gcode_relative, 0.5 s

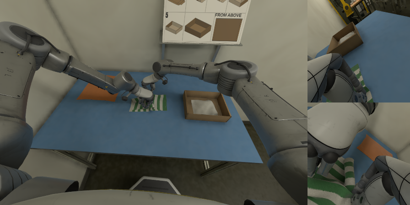R 687 94 848, 0 2 -100, -1 100 2, 0, tips 16 37 134, 21 50 134, 5 48 134, -11 52 131. L 569 83 843, 0 -2 -100, -14 99 -2, 0, tips 16 -34 134, 20 -42 131, 7 -48 68, -11 -47 60. Base. Head 5 50. Camera 134 7 1413, 64 6 -77, 9 -100 0

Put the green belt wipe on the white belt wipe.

T1 G91 G1 X0.1 Y0.3 Z-0.1
T2 G91 G1 X-0.3 Y-1.4 Z0.5 A0.1 B0.0 C0.2 S0.9
T2 M100 (thumb) -5.8 36.6 16.1
T2 M100 (index) -6.1 -36.9 20.6
T2 M100 (middle) 0.0 -2.1 -4.3
T2 M100 (ring) 0.0 -1.1 -2.6
